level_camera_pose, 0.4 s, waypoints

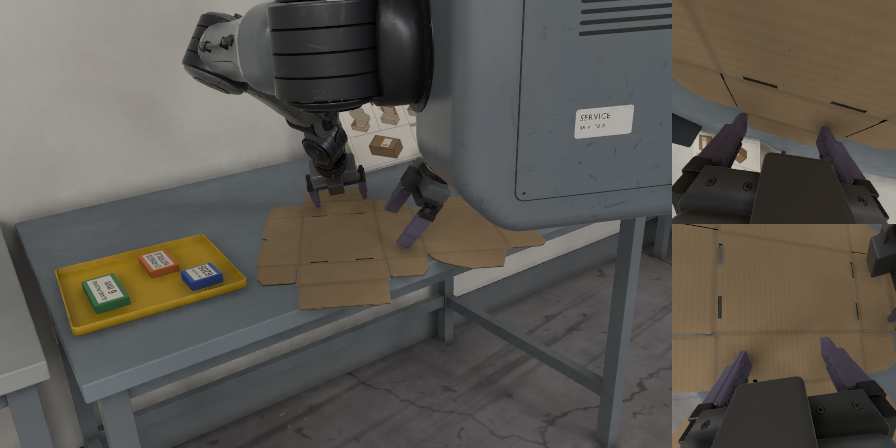R 93 449 1108, -53 83 19, -14 -31 94, 94. L -19 457 1308, 10 76 64, -99 13 0, 93. Base. Camera 1264, -2 37 93, 100 6 0
R523612527447583519486469594094 L495614577510576564401513500093 B500500500

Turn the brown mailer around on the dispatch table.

R531613540452583528488462592094 L484616569506578562400510498094
